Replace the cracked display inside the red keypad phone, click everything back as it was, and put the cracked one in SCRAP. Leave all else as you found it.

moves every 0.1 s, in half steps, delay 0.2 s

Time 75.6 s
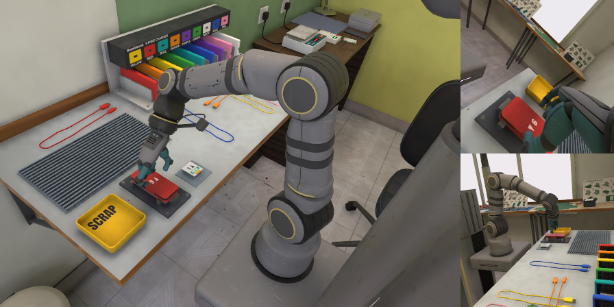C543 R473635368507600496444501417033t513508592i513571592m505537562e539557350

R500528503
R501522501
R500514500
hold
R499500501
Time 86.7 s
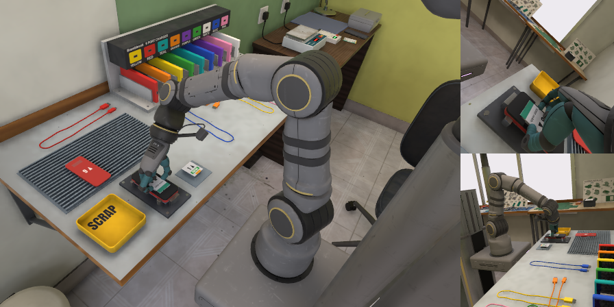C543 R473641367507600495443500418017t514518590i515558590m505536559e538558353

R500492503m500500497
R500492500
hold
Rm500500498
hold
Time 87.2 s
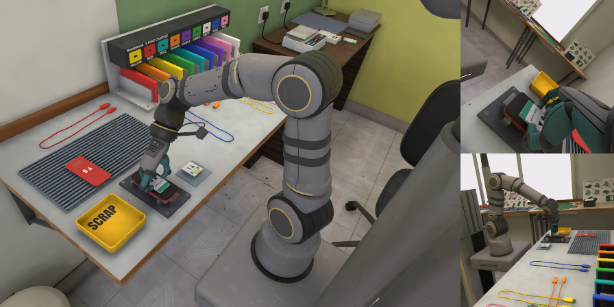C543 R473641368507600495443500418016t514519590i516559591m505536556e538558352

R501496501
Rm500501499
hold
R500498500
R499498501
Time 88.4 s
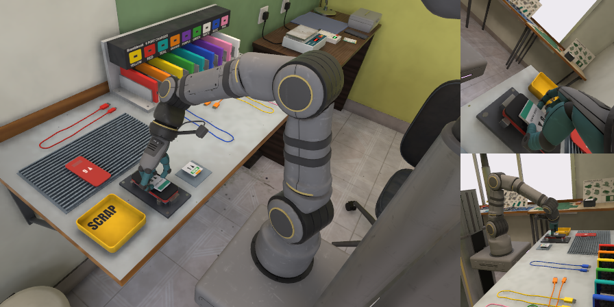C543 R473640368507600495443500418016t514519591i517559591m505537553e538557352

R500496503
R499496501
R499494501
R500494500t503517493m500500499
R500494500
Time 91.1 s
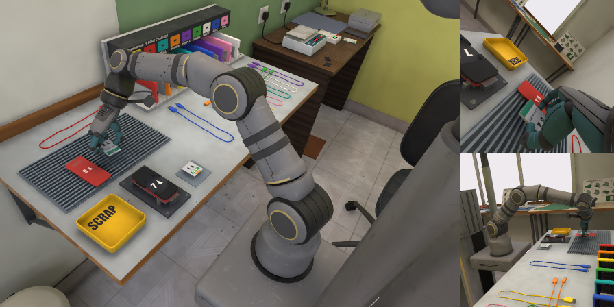C543 R436639395503600498441500419017t516518591i514559592m505537552e511582376

R497526503
R500518500
hold
R500504500
hold
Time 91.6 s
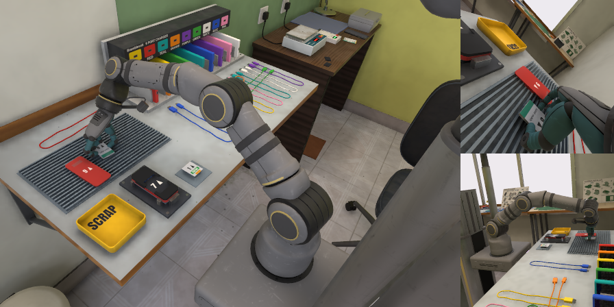C543 R433645397502600499441500419017t515518591i514559592m505537552e509586378

hold
Rt499503499i500496499
Rt500501500i500499500
Rt500499500i500501500
Rt500498500i500501500
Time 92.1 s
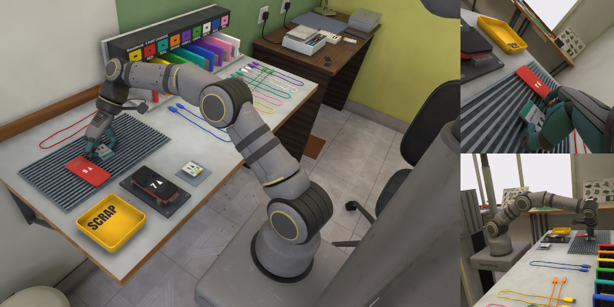C543 R433646397502600499441500419018t515518591i514560592m505537552e509586378

Rt500497500i500502500
Rt500497500i500502500
Rt498492500i499509499m500499504
Rt498493501i499509500m500499506
Rm500498506
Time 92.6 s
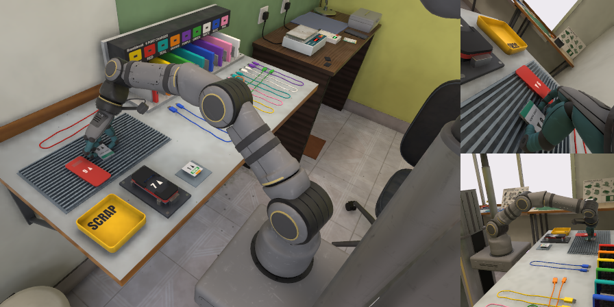C543 R433646397502600499441500419023t515514591i514563592m505537553e509586378

Ri500502501m500500505
R501492501t499499500m500501504
R501480501t499499500m500501503
R506462497
R514446491499500499500
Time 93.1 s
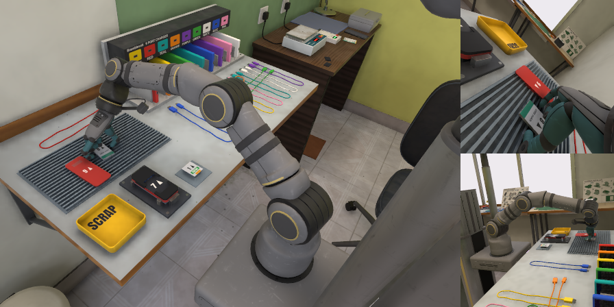C543 R433645397502600499441500419032t513508592i513570593m505536561e509585377

R536448476
R566462455497498497500
R592482436496498496500e569410447
R605494425497498494500
R608498422497498494500
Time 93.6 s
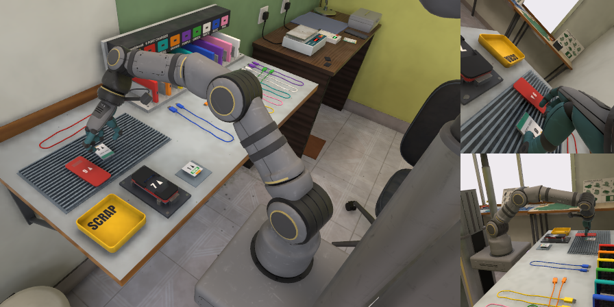C543 R442636390503600498442500419033t513508592i513570593m505537562e518573372

R609500424497496494500
R601502430
R584506442496498496500
R558514458
R533522476497498497500
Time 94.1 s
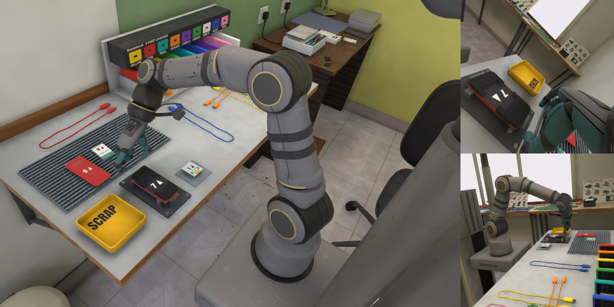C543 R463636375505600497443500418033t513508592i513570593m505537562e533560357

R514526491
R504524498
R501516501
R500508500
hold
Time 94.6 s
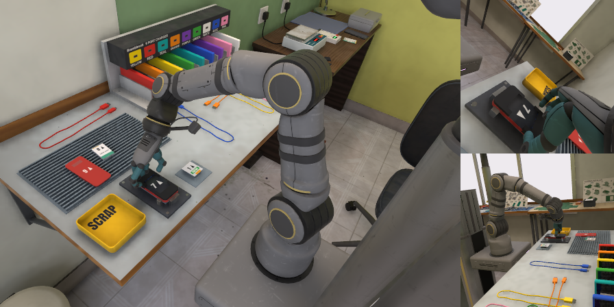C543 R469641371506600495443500418033t513508592i513570593m505537562e535559356

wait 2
Rt500503499i500498499
Rt501505499i500496499
Ri500496499
Rt500499500i500497499
Rt500501500i501496499
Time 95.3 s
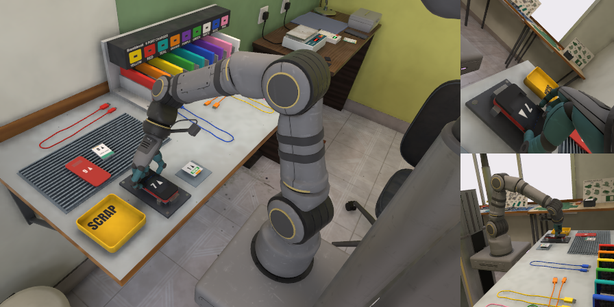C543 R469641371506600495443500417029t513510591i513568592m505537562e534559356

Rt500509499i501490497m500500498
Rt501513499i502489497m500500497
Rt500508499i501493498
R500502503499500499500t500509498i501491498m500500497
R500500503t500510498i501490498
Rm500500498
R499498501
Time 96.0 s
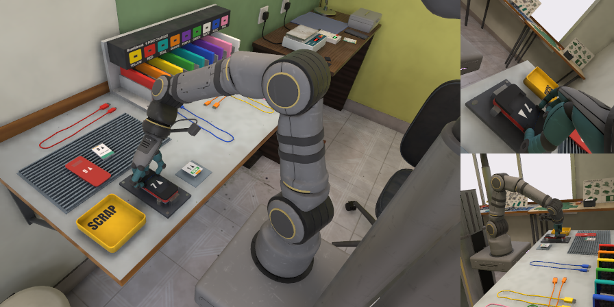C543 R469641371507600495444500417027t513511591i513566591m505537558e534559356

Rt501511497i502488497m500500499
R499496501
hold
R500496500t501513496i502486495m500501499
R500494500
hold
R500492500t501514495i502484494m500500499
hold
R500490500t500516495i502483494m500500498
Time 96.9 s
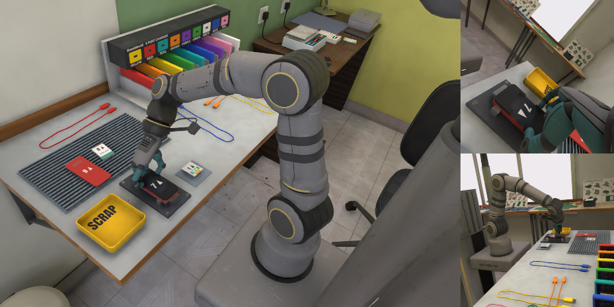C543 R469641371507600495444500417027t514512592i514566592m505538556e534559356

R500494500
R500494500t500517494i503482493
R500494500
R500490500t500518494i503481493m500500499
R500484500
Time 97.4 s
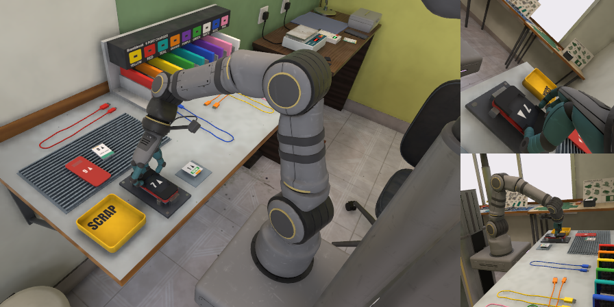C543 R469639371507600495444500417026t514513592i514566592m505538554e535559356

R500478500
R500482503
R500490503
hold
R500498500
